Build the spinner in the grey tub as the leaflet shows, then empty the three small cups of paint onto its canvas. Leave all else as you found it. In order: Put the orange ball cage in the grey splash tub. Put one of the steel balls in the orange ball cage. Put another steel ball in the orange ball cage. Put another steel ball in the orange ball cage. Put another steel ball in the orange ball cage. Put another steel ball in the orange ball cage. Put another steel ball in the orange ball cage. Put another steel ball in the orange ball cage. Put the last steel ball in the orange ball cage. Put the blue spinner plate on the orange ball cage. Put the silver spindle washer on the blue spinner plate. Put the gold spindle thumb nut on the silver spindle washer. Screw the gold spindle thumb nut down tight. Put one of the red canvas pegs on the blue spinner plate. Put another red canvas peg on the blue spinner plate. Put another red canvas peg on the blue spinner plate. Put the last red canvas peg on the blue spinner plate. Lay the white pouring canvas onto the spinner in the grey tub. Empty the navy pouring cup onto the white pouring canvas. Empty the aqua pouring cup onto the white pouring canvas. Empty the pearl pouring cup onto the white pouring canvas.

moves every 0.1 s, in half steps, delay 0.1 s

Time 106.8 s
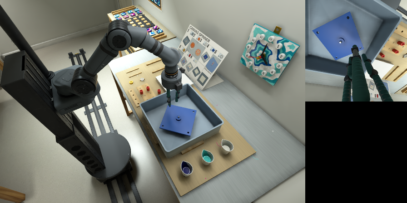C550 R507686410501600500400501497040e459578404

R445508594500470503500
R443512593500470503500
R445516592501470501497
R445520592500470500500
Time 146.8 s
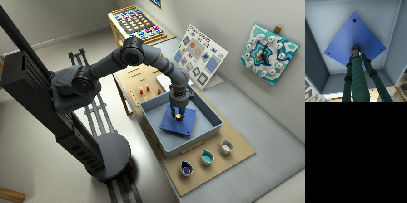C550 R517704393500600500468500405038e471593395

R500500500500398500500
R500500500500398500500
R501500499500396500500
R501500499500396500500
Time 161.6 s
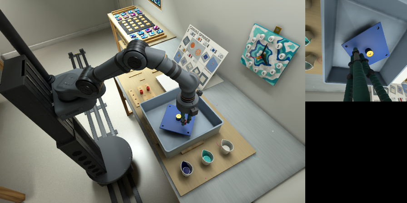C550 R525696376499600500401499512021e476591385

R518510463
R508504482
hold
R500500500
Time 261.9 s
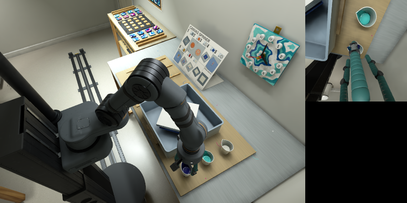C550 R520695319500600500600500493068e489574333

hold
R500514497
R500530494
R502544496
R501546499
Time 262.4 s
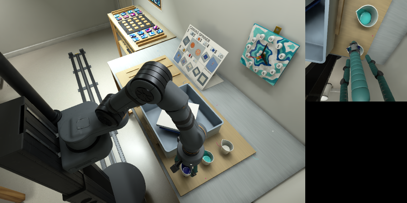C550 R520700318500600500600500493068e491575332

R500542500
R500532500
R500518500
hold
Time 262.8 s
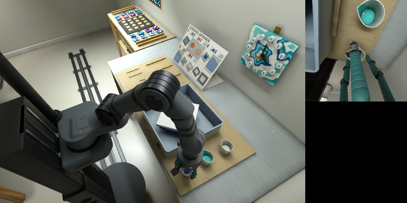C550 R520708318500600500600500493068e496581330

hold
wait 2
R500500500500500500480
hold
hold
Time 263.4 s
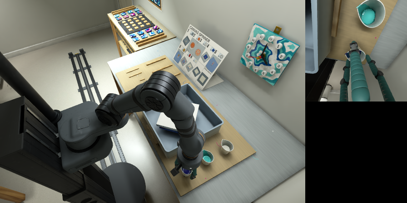C550 R520708318500600500600500493068e496582330

hold
hold
hold
hold
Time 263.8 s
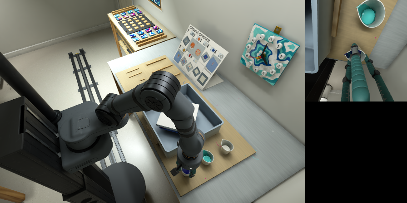C550 R520708318500600500600500493051e496582330

hold
R500484500
R500464500
R500444500
R498430504
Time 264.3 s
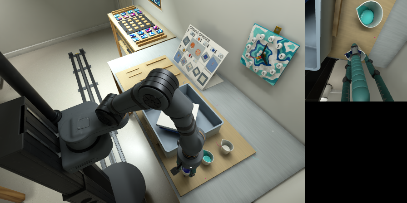C550 R520704318500600500600500493051e494579331

R502426517495498497500
R504432534490498495500
R506448561484496491500
R508464581477492486500
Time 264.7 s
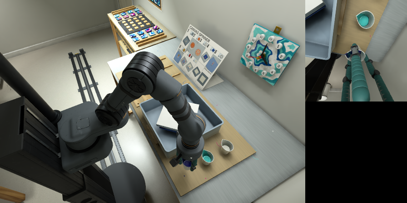C550 R521689322502600496600497494050e485570338

R507476595473490484500
R508482600473492484500
R510486598471492483500
R510486598471492483500
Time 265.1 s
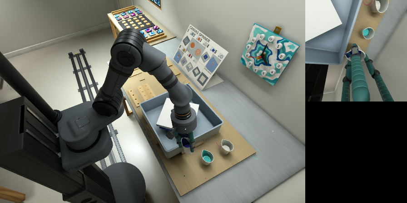C550 R522683341514597479599486502050e475566361

R508484600471490483500
R510484598471490483500
R510484598473492481500
R508484597473492481500e470536596
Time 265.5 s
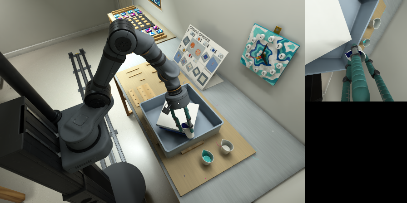C550 R524680362528587460596475513050e467570383

R503486585470492481500
R496490571471494480500
R490494552473496479500
R487496536473498479500
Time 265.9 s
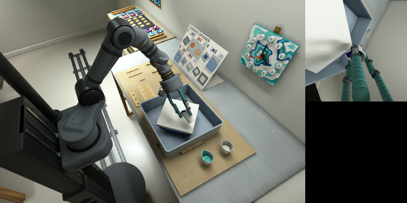C550 R525677380542572445591465524050e461578403

R483496529474500480500
R482496524476500482500
R486498518481500485500
R491500511488500489500
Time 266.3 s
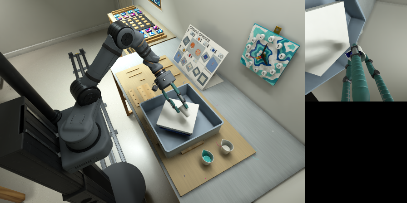C550 R521676387552553433585458532050e458587416

R496500504
hold
hold
R499500499499500501500
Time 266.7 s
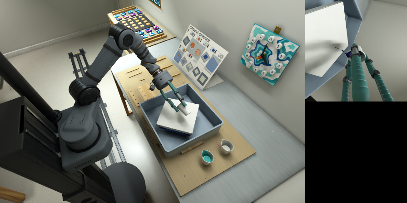C550 R520676389554547431583455534050e457591420

hold
hold
R499500501497500497500
R499500501492500494500
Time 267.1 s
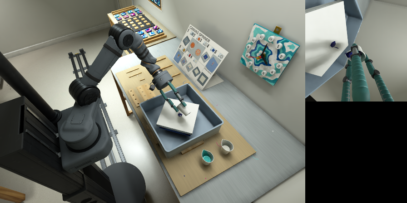C550 R520676389554547430583456535050e457591420

R497498505486500491500
R498496507484500488500
R495496507481500485500
R494496505480500483500
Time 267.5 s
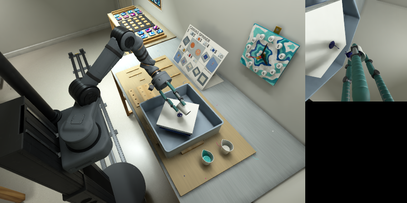C550 R520675389557537427580454538050e457596424

R495496507480500483500
R497496505480500483500
R496496504482498486500
R497496503485498489500
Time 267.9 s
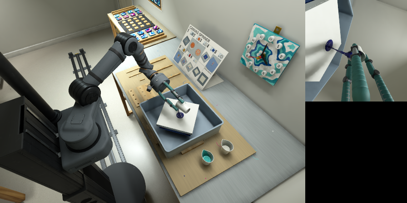C550 R519674391560519422574450545050e458607430

R498492504486500491500
R497490503488500492500
R498490504489500491500
R497488503489500491500
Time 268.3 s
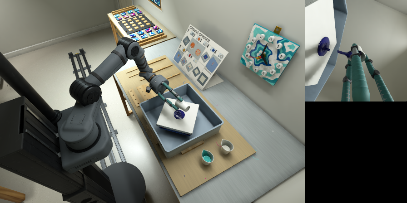C550 R518673392561506421570450551050e458614433

R497486503489500491500
R498486504488500492500
R498484504488500492500
R496484504489500491500
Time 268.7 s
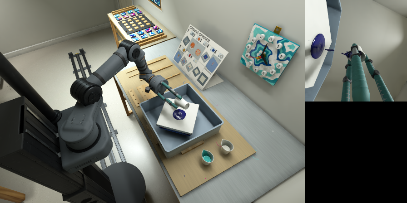C550 R517670392561496421567450555050e459618434

R496486504489500491500
R497486503489500491500
R498486504489500491500
R497488503491500492500
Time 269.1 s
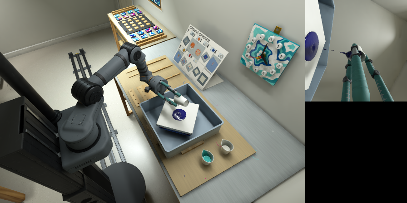C550 R517667393561485422564450559050e459622435

R499492501492500494500
R499494501
R499496501496500498500
hold
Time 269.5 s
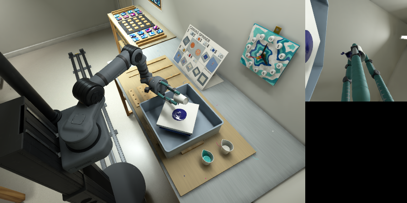C550 R516665394560479423562451561050e460625436

hold
hold
hold
hold
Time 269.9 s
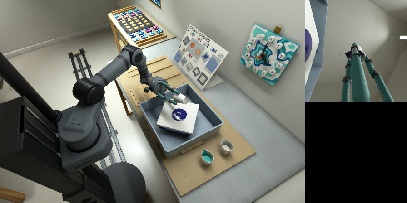C550 R516664394560477423562452562050e460626436

hold
hold
hold
hold
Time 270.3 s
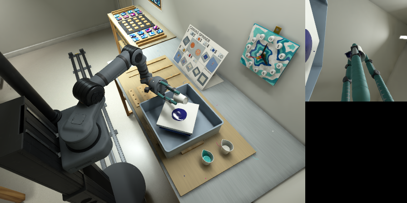C550 R516664394560477423562451562050e460626436

hold
hold
hold
hold
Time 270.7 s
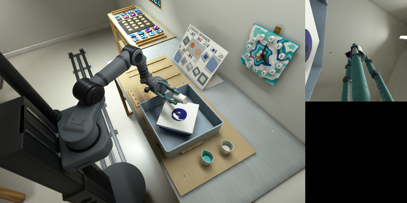C550 R516664394560477423562451562050e460626436

hold
hold
hold
hold
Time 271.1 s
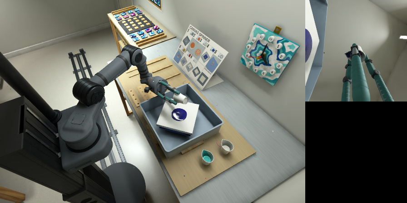C550 R516664394560477423562451562050e460626436

hold
hold
hold
hold
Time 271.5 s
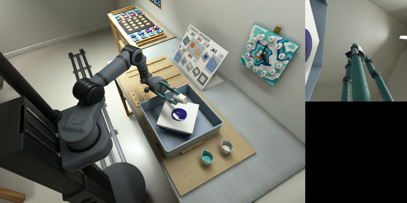C550 R516664394560477423562451562050e460626436

hold
hold
hold
hold
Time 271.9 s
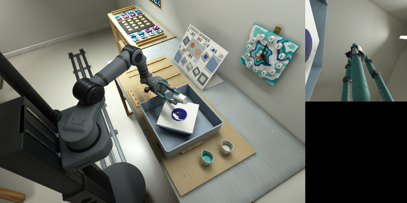C550 R516664394560477423562451562050e460626436

hold
R503502497505500503500
R504506496512500508500
R505508493519500515500
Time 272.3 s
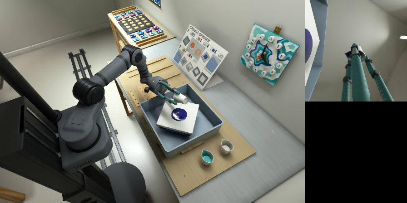C550 R516665394560479423562451562050e460625436

R506510492524500518500
R506512489527500521500
R508514491528500523500
R508514491530500524500e489430470
